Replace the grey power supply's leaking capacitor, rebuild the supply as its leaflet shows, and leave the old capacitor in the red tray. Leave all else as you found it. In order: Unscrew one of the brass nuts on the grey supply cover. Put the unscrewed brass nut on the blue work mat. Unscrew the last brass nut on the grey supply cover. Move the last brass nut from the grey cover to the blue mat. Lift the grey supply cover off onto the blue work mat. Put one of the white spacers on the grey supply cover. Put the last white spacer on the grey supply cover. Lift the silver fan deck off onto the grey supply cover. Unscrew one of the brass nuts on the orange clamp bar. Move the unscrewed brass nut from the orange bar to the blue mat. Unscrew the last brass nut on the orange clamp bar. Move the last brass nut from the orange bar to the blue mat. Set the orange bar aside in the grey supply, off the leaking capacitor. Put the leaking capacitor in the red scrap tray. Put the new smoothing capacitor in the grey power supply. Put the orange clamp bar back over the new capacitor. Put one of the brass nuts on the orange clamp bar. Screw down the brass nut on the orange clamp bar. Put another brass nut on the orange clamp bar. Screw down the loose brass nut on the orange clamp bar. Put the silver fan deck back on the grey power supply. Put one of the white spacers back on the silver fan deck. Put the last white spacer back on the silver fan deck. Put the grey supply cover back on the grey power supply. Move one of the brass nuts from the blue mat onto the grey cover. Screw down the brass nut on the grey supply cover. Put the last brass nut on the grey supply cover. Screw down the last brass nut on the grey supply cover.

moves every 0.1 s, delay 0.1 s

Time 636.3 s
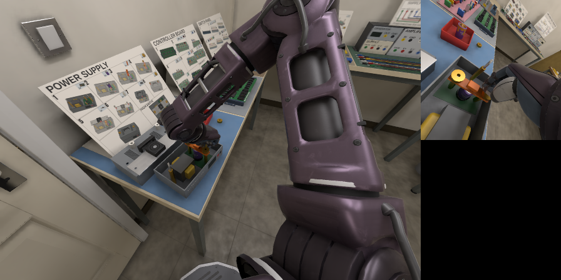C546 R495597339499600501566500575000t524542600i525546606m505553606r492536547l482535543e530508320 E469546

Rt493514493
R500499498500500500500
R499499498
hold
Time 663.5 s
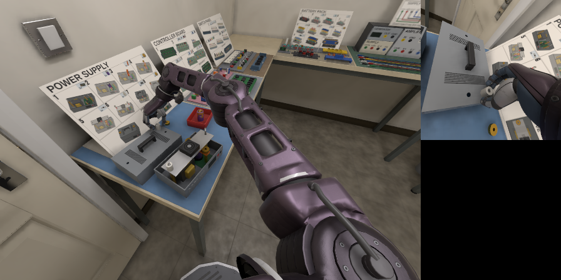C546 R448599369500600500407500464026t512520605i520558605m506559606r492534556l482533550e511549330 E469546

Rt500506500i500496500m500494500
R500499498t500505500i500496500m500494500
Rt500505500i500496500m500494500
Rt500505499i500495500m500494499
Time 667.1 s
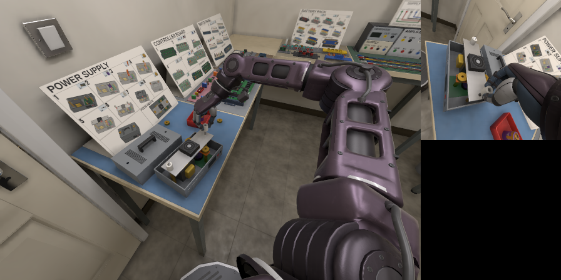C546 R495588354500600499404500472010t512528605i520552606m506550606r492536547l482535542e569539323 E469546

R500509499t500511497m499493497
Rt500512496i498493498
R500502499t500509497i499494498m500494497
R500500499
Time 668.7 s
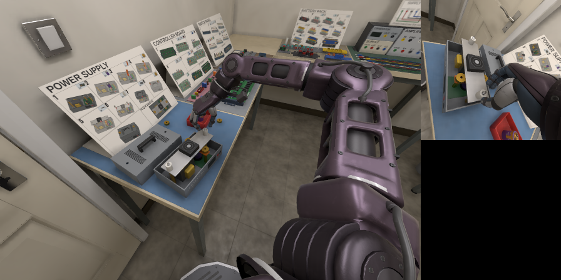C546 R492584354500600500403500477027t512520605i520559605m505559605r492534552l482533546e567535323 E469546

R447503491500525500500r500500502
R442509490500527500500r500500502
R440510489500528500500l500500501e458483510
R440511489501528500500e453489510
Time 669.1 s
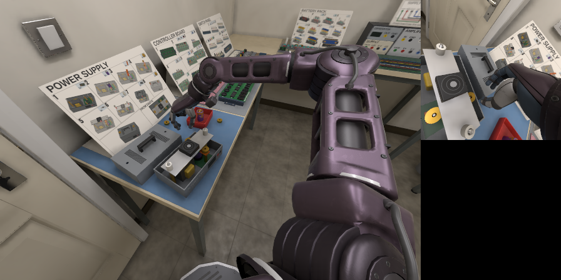C546 R472585351501600500400501509026t513520605i520558605m505559605r492534555l482533549e553528326 E469546

R442511490501527501500e450491508
R447510491501525501500e447491504
R457508492500521501500e453492501
R469505494500515501500
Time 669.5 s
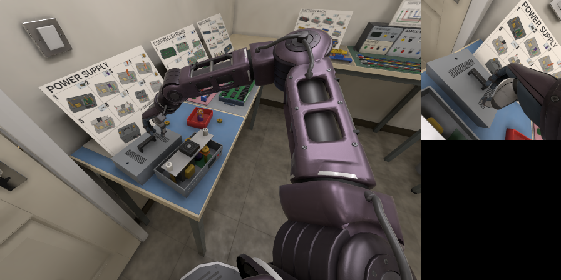C546 R451590347501600500410501543025t513520604i520558605m505559605r492534556l482532550e533525328 E469546

R482502496500509501500
hold
hold
R500500499
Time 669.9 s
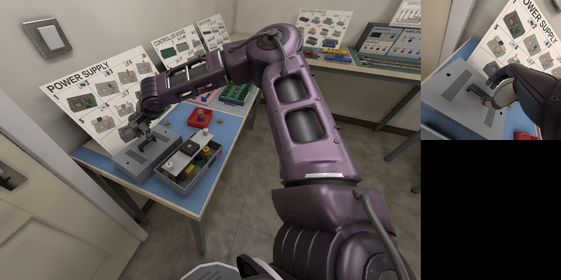C546 R445591346500600499415500553025t513520604i520558605m505559605r492534556l482532550e528524328 E469546

hold
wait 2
R499506499
R499512499
R499515499
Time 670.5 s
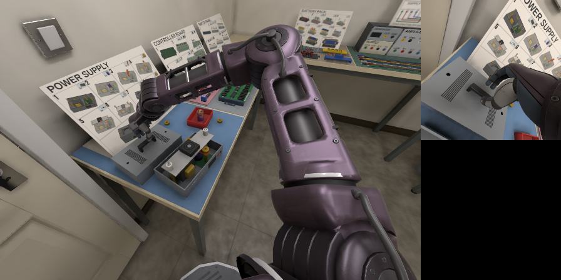C546 R444593346500600499415500553025t513520604i520558605m505559605r492534556l482532550e528526329 E469546

R499513499
R499508499
hold
hold
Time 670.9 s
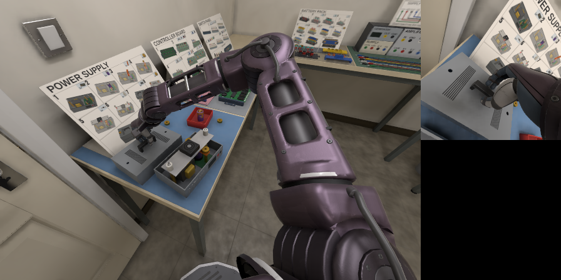C546 R444597346500600499415500553025t513520604i520558605m505559605r492534556l482532550e527528329 E469546

hold
Rt500505500i500495500m500495500
hold
Rt500505500i500495500m500495500
Rt500504500i500495500m500495500
Rt500504500i500495500m500495500
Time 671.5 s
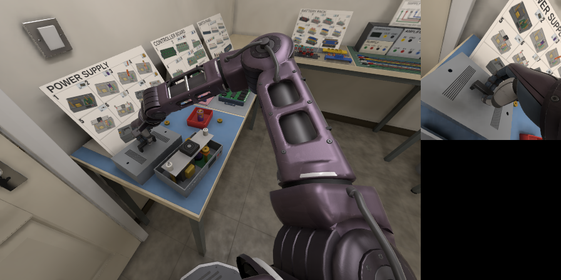C546 R444597346500600499415500553015t513525605i520553605m505554605r492534556l482532550e527528329 E469546

Rt500504500i500494500m500495500
Rt500501499i499498499m500499499
Rt500508497i499496498m500497498r500500499l500500499
Rt501515495i498494497m500494497r500500497l500500498
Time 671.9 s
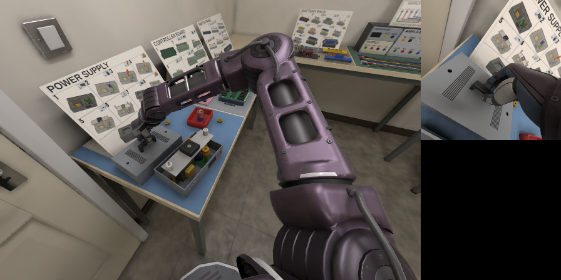C546 R444597346500600499415500553011t513526604i520550605m505551605r492534556l482532550e527528329 E469546

Rt502518494i499492497m500493497l501500498
Rm500493497l501501498
Ri499492497r500500498l501501498
Rr500500498
R500498499m499492497r500500498l500500498
R500492499r500500498l500500498
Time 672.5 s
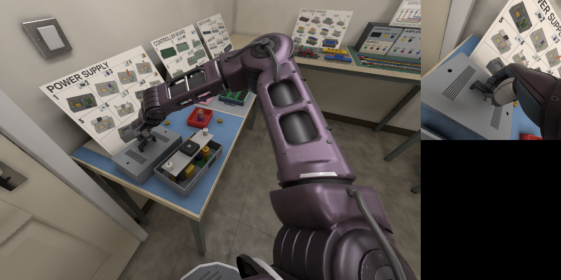C546 R444597346500600499415500553009t513528604i520550605m505550605r492534552l483533546e527528329 E469546

R500482499
R499469498501499500500r500500498l500500498e504482494
R501458497e506478492
R506451496e513477491
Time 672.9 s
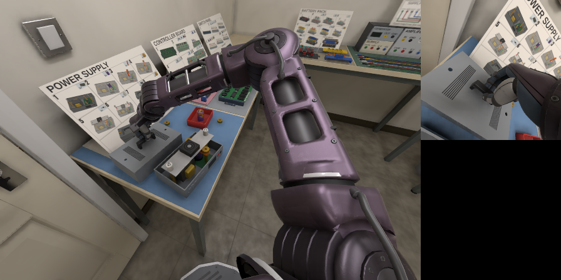C546 R444589346500600500415500552009t513528604i520550605m505550605r492534549l482533544e529522327 E469546

R514450494500501500500r500501498l500501499e521479491
R525451491e530479489
R535454488
R542461486500501500500
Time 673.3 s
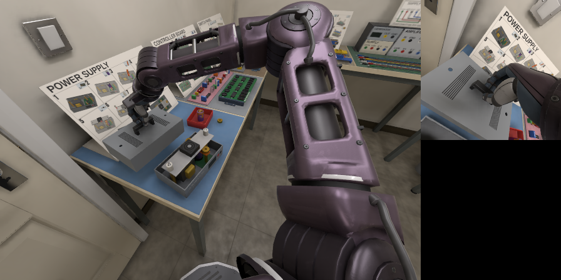C546 R451571344500600500415500553009t513528604i520550605m505550605r492535548l482534543e540514323 E469546

R547470485r499501499l500501500
R548482485
R547492485500501499500
R541498486e541509487
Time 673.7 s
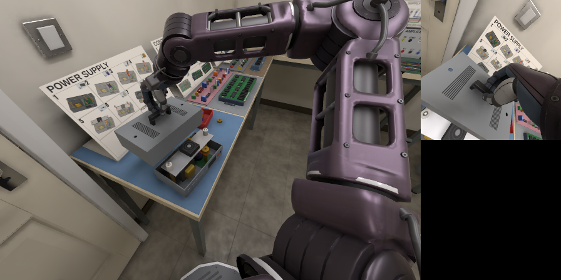C546 R467561340499600500416499554009t513528604i520550605m505550605r491535547l482535543e554514320 E469546

R533501488e533510489
R522503491e523509492
R514504495
R506503497499501500500
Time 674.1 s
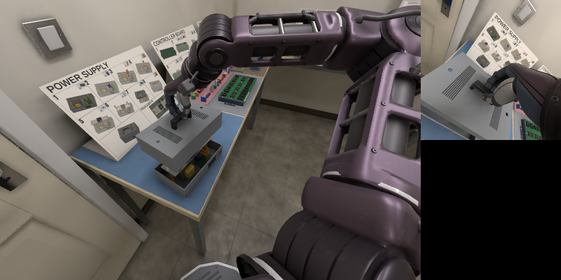C546 R482562335500600500416499555009t513528604i520550605m505550605r491535547l482535543e569518315 E469546

hold
hold
hold
hold
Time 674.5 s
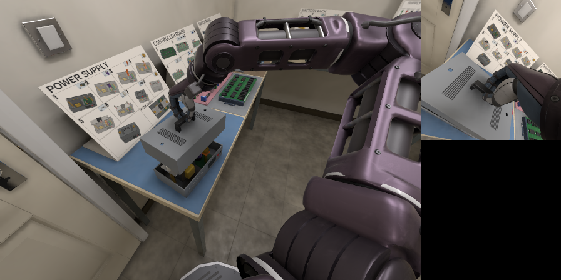C546 R483562335500600499417500555009t513528604i520550605m505550605r491535547l482535543e570519315 E469546

R500504500500499500500
R500510500
R500519499
R499525498
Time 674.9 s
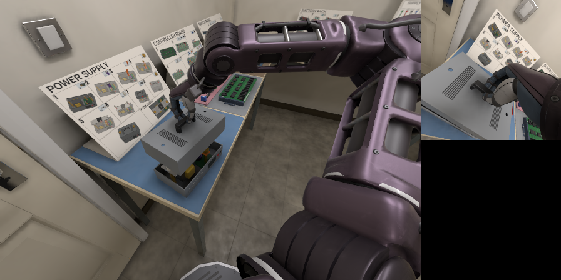C546 R483565335500600499416500555009t513528604i520550605m505550605r491535547l482535543e570521316 E469546

R499529498e501518508
R499528499e499518508
R500522499e500512505
R500514499
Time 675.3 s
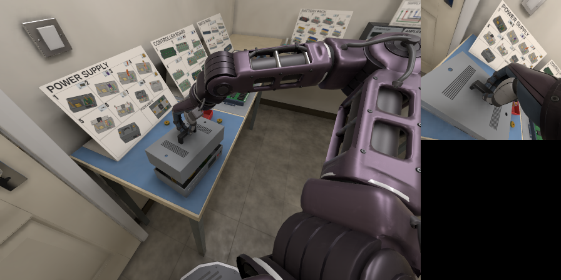C546 R483577335500600499416500555009t513528604i520550605m505550605r491535547l482535543e570527319 E469546

R499506498
hold
hold
hold
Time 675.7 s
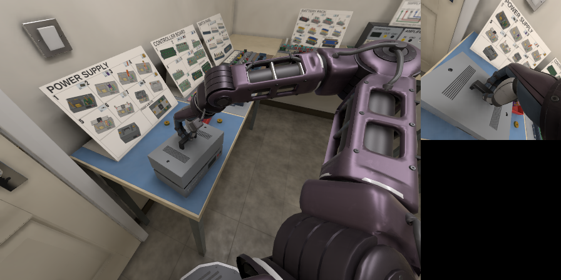C546 R483580335500600499416500555009t513528604i520550605m505550605r491535547l482535543e570528319 E469546

R500501499
R500505499501499500500
R499507499
R499505499
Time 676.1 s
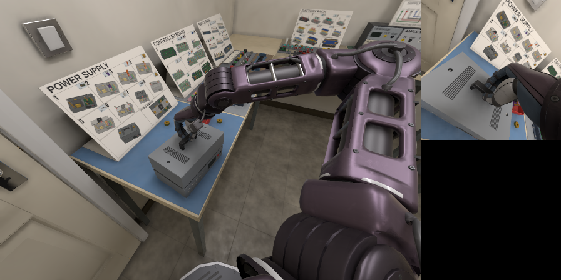C546 R483582335500600500416500554009t513528604i520550605m505550605r491535547l482535543e570529319 E469546

R499503498
hold
hold
R500499499t500516494m500492496r500501500
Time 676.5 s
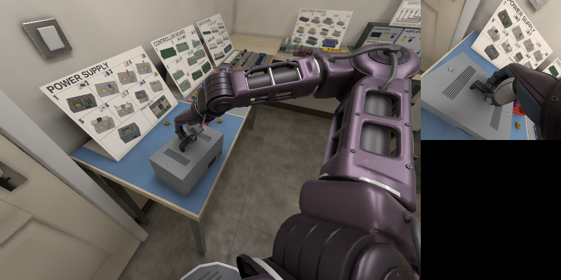C546 R483583335499600500416499554009t513528604i520550605m505550605r491535547l482535543e569529320 E469546

hold
R500500499t500508498i499496499m500496498
Rt501500500i500501500m499500500r500499500
Rt500498500i500502500m500502500
Rt500496500i500504500m500504500
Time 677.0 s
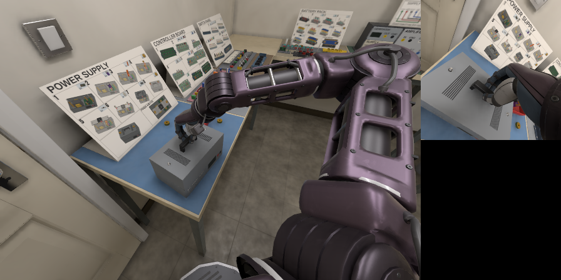C546 R483583335499600500416499554011t513527605i520551605m505551605r491536547l482535543e570529320 E469546

R499496500t500490500i500510500m500511500r500500501l500500501
R499489500r500499503l500498504
R496483504500502500500m500507500l500499503
R491482512500505499500t500498500r500499506l501498505
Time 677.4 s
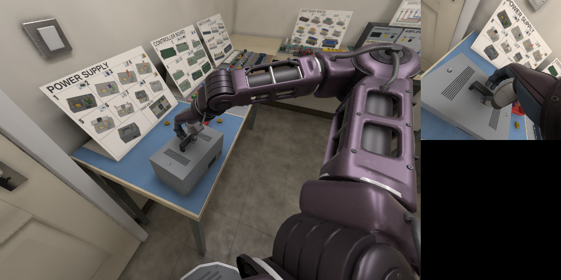C546 R483581336499600500416499554029t513518605i520560605m505561606r492535549l482534545e569528319 E469546

R485490523500509499500
R479501533500513500500l501499503e472491510
R476512540500515500500r500500502e466495513
R474519544500517500500l500500501e460500515
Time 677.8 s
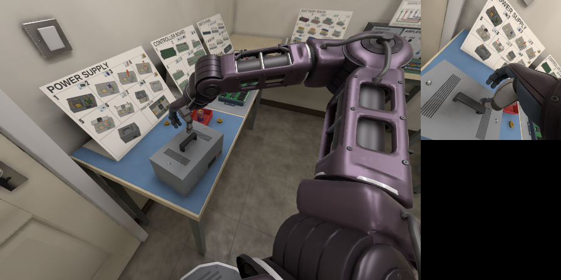C546 R477578346500600500424500565032t513517605i520561605m505562605r492534554l482533549e559524323 E469546

R473524545501518500500r500500501e457506516
R473528544501518500500e456511515
R474529543501517500500e455514513
R475530543501516500500e454518511
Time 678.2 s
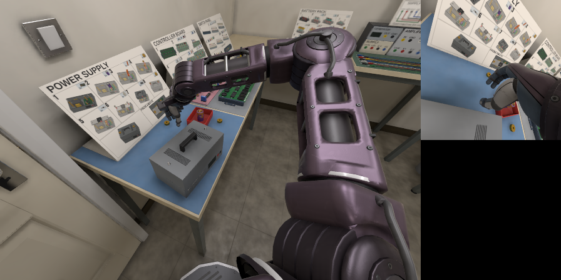C546 R466588363500600499441501581032t513517605i520561605m505562605r492534555l482533550e541527329 E469546

R474531543501517500500e450523509
R474531543501517501500e449527506
R475529541501516501500
R478527538501515500500
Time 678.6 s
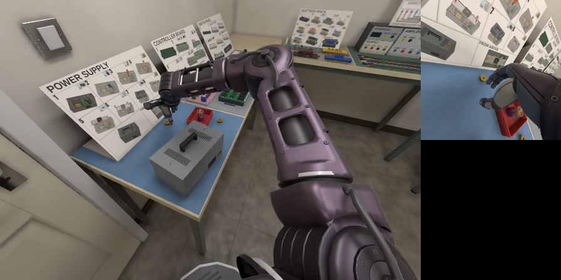C546 R456600381500600499461501592032t513517605i520561605m505562605r492534555l482533550e521537331 E469546

R482522530501512500500
R488515520501508500500
R493508511502505500500
hold
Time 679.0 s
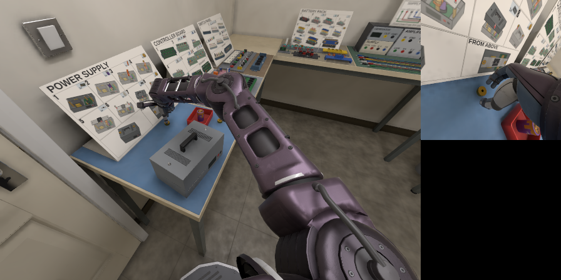C546 R450608392500600499475501597032t513517605i520561605m505562605r492534555l482533550e508548329 E469546

R499501501501501500500
hold
hold
hold
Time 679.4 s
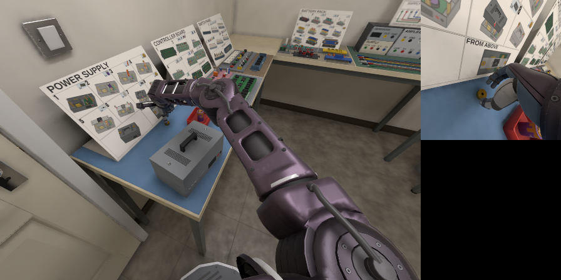C546 R449609393500600500476500597032t513517605i520561605m505562605r492534555l482533550e507548329 E469546

R499506498
R500512499
R500516499
R500514499
